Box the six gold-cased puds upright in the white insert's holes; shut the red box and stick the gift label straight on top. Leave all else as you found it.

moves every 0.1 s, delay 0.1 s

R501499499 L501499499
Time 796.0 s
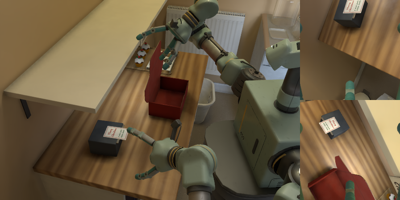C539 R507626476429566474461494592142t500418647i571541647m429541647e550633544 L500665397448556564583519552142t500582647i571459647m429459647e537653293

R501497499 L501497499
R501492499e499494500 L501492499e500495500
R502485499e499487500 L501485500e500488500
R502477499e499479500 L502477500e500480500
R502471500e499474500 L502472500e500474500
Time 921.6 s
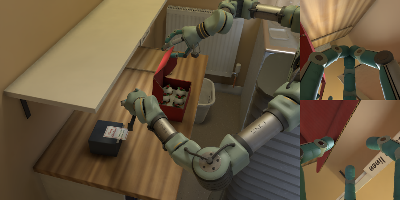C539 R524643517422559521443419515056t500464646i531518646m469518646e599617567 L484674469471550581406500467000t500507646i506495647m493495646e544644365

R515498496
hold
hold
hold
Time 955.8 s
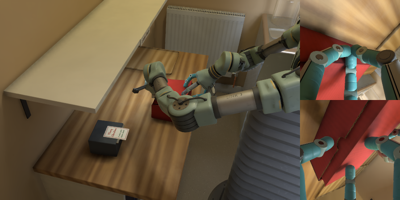C539 R545693506440578517425437521055t500464647i530517646m469518647e619677546 L508699516502581558419467548000t500509646i506497646m492498646e531643416

R503506499i502500501
R502507500
R502509500
R502511500i503498501m500498500
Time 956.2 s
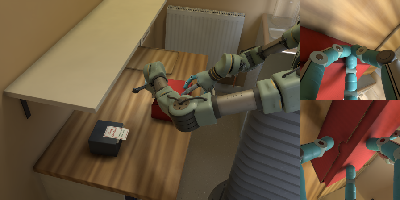C539 R545695506439577517426436522056t500464647i529520647m469520647e620677547 L508699516502581558419467548000t500509646i506497646m493498646e531643416

R500498500500500500500 L501499500
R500497500500500499500i503495500m499496500
Ri502494500m499495500
Ri502494499m499495500
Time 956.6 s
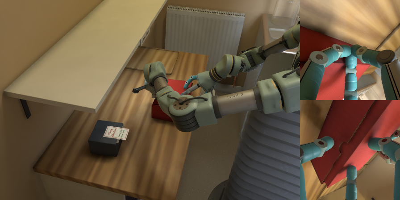C539 R545694506439577518426436522057t500464647i531520647m469519646e620677546 L508699516502581558419467548000t500509646i506497646m493498646e531643416

hold
hold
R501494500500500498500i501496500
R499489501
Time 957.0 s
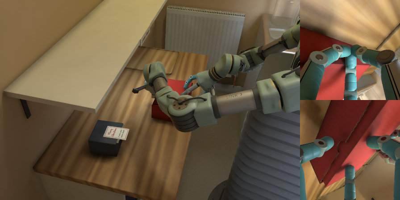C539 R545694506439577518426437522057t500464647i532517646m469517647e620677546 L508699516502581558419467548000t500509646i506497646m493497646e531643416

R496485502
R495483502i499501500m500501500
R496487501i498503500m501502500
hold
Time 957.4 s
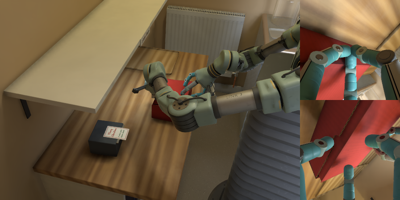C539 R543690506440578518425438522056t500464647i532516647m469516647e617675545 L507699516502581558419467548000t500509646i506497646m493497646e531643416

Rm500502500
Rm500501500
R502498500
hold
R500498500
R496497502
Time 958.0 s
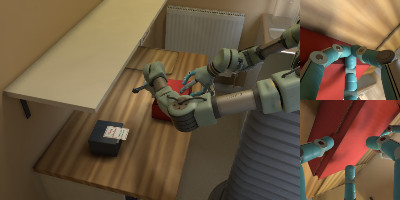C539 R543689506440578518425438522056t500464647i531518647m469518647e616675545 L507699516502581558419467548000t500509646i506497646m493497646e531643416

R493496503500500501500
R493496503
R496496502
R498495501
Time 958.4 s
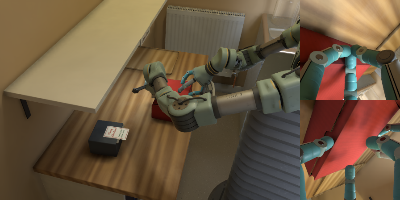C539 R541689507440578518425437522057t500462647i531518647m469518647e615674546 L507699516502581558419467548000t500509646i506497646m493497646e531643416

R498494501
R499493501t500503499
R499493501
Rt500504499
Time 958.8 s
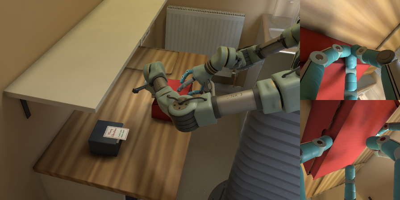C539 R540687507440578518425437522057t500462647i531518647m469518647e615673545 L507699516502581558419467548000t500509646i506497646m493498646e531643416

R502496500t500504500
R505498499
R507500498t500504500
R507504498t500504499
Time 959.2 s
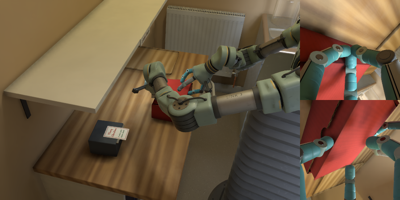C539 R541687507440578518425437522055t500464647i531518647m469518647e615674545 L507699516502581558419467548000t500509646i506497646m493498646e531643416

R506505498
Rt500499500
hold
Rt500497501
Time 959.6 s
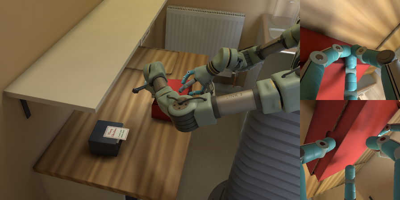C539 R542688507440578518425437522055t500465646i531518647m469518647e616675545 L507699516502581558419467548000t500509646i506497646m493498646e531643416

hold
Rt500499500
hold
hold
R502499500
R502499501
Re499496505
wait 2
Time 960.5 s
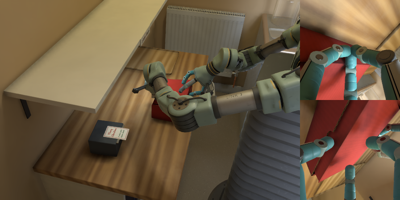C539 R542689507440578518425437522056t500464647i531518647m469518647e616674546 L507699516502581558419467548000t500509646i506497646m493498646e531643416

hold
R499499500
R497500500
R496500501
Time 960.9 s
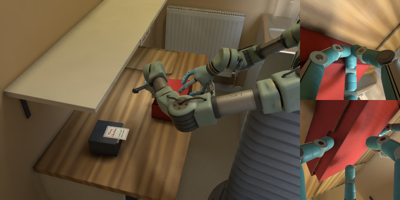C539 R542689507440578518425437522056t500464647i531518647m469518647e616674546 L507699516502581558419467548000t500509646i506497646m493498646e531643416

R496499501
R496498502
R495497502
R495497502
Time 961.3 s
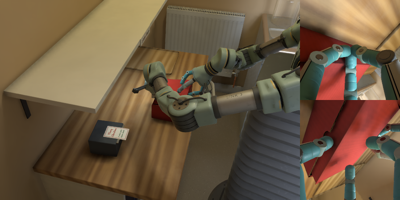C539 R540689507440578518425437522057t500462647i531518647m469518647e615673546 L508699516502581558419467548000t500509646i506497646m493498646e531643416

R495497502t500503500
R496498502
hold
Rt500506499
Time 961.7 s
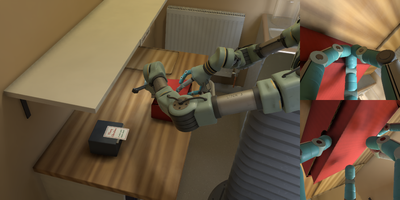C539 R539689508440578517425438522058t500460647i531518647m469518647e614673546 L507699516501581558419467548000t500509646i506498646m493498646e531643416

hold
Rt500507499
Rt500507499
Rt500508499
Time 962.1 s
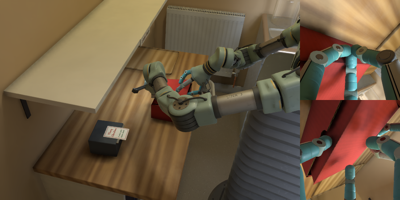C539 R539689508440578517425438522057t500462647i531518647m469518647e614673546 L507699516501581558419467548000t500509646i506498646m493498646e531643416

Rt500508499 Li495501498
Rt500508499
R497498502
R494498503
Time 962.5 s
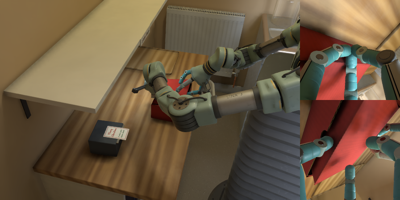C539 R539689508440578517425438522056t500464647i531518647m469518647e614673546 L507698516501581558419467548000t500510646i506498647m493499646e531643416

R492498503t500507499
R492498503
hold
hold
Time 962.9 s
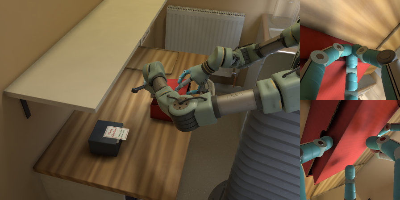C539 R538689508441579517424438522057t500463647i531518647m469518647e613672546 L507698516501581558419467548000t500510647i507499646m493500645e531643416

Rt500509498
hold
hold
R499498501500500502500t500510498
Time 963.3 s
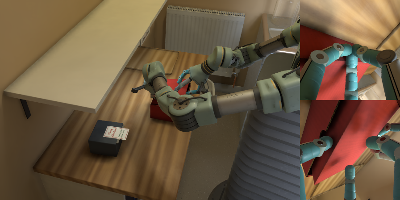C539 R538689508441579517424438522057t500462647i531518647m469518647e613672546 L506698516501581558419467548000t500510647i507499647m493500645e531643416

R501498501500499502500
R505499500
R509499498
R512498497t500508499
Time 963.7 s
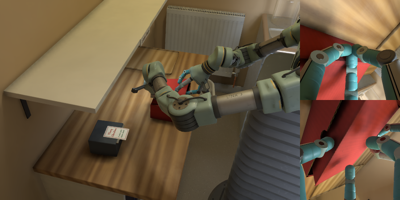C539 R539689508440578516424438521054t500467646i531518647m469518647e614672547 L507698516502581558419467548000t500510647i507499647m493499645e531643416

R513498497
R514502496t500502500 Lm503497499
R514506496500501500500t500499501
R512508496t500495501
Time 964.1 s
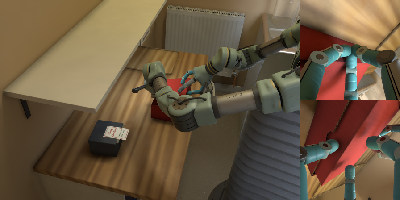C539 R542689507440578517425437521051t500471645i531518647m469518647e617675546 L507698516502581558419467548000t500510646i506498647m493498645e531643416

R509508497t500493501
R505505499
hold
hold
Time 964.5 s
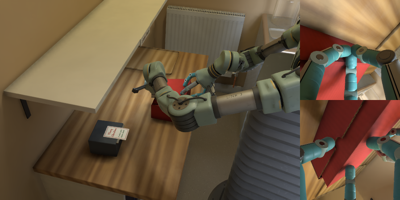C539 R544692506440578517425437521055t500465646i531518647m469518647e618676546 L507698516502581558419467548000t500510646i506498647m493498645e531643416

Rt500499500
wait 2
R501500500
R501502501
R501505502500499500500
R502506502m499499500
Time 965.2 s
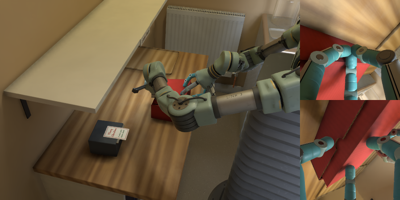C539 R544693506440578517425437522056t500464646i531518647m469518647e619676546 L507698516502581558419467548000t500510646i506498647m493498645e531643416

R502507501m500499500
R503506500i500499500
R503507500e501498504
R503506500
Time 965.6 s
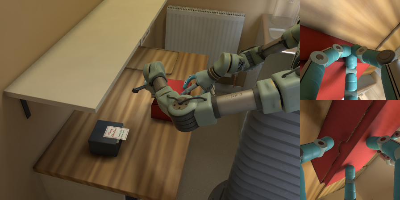C539 R545695506440578517425437521056t500464646i531518647m469518647e620676547 L507698516502581558419467548000t500510646i506498647m493498645e531643416

R502506500
R502506500i500499500
R502507499
R502507499
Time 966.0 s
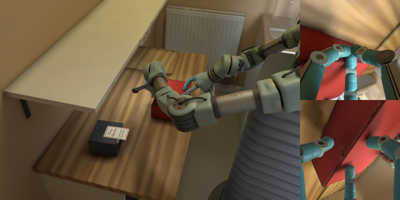C539 R545698506440578517425437521056t500464646i531518647m469518647e621677548 L507698516502581558419467548000t500510646i506498647m493498645e531643416

R502507500
Rm499500500
R501504500
Rm500499500
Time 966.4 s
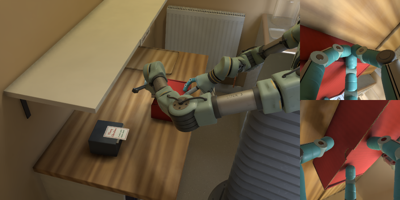C539 R545699506439578516425437521057t500464646i531520646m469519646e622677548 L507698516501581558419467548000t500510646i506498647m493498645e531643416

Ri500497500
hold
Rm500498500
R501500501t500505500i497496500m503497500 L500499498499500501500i496501498
R504490500 L492495493498500503500t500502499i501498499m499496500
R505478502499499499500 L483489486497500507500t500508500i508494500m493492501
R503467507495496498500t500505500i496497500m503497500 L475483476495501513500t500511500i511493500m490491501
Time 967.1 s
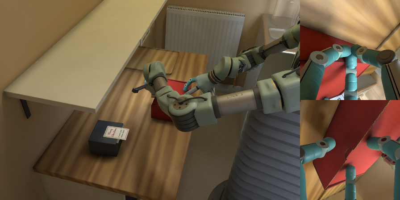C539 R546698506440578516425437521051t500468646i530517646m470518646e621677548 L506698515500582557419466549002t500510646i507496646m492496645e531642415

R499464515491491496500i496498500m504498500 L475478469493501518500t500509501i510494501
R493473524487487494500t500505500i496498500m503498500 L482480465491501521500m495497501
R487483530484485493500t500504500i496498500m504498500 L491484463490501522500
R483491533483484493500t500504500i496498500m503498500 L497488463490501523500m499501500
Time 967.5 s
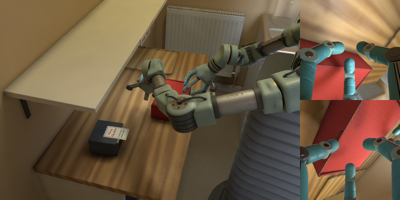C539 R545689511443582503420443519041t500473646i525515646m474515646e621670558 L498692505485585551427456553024t500521647i517490647m483489646e528636407

R481494534482484494500t500504500i496498500m503498500 L500491461489501523500
R481495533482484494500t500504500i496498500m503498500 L502493460489501523500
R481496533482484494500t500504500i496498500m503498500 L503496458489501523500
R481496533482484494500t500504500i496498500m503498500 L505499458490501522500
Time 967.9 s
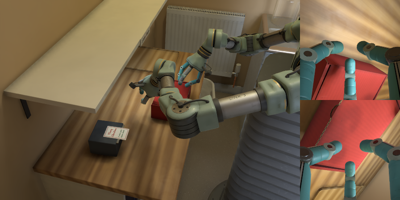C539 R538687521451584477413453515032t500478646i521512646m478513646e624663567 L497690492464584541441446559025t500521647i517490647m482490646e529634397

R481496533482484494500t500504500i496497500m504498500 L506503459490501522500
R481496533482483494500t500504500i496497500 L507505462490501522500
R482496531483484494500t500504500i496497500m504498500 L508507464490501523500
R484496526485486496500t500504500i496498500m504498500 L507505465490502523500
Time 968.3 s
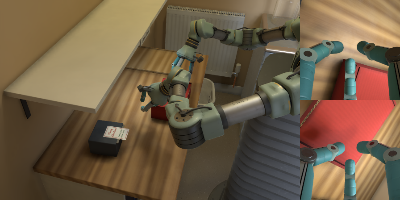C539 R532686531464580452408462507022t500483646i516509647m481511646e620657568 L498691479444576532456440567025t500521647i517490647m482490646e531637389

R488496519489490497500t500504500i496498500m504498500 L506503465490502523500
R494497511493494498500t500504500i496498500m504498500 L505501464489501523500
Rt500504500i496497500m504498500 L504500463490501523500
Rt500504500i496497500m504498500 L504499462490501523500
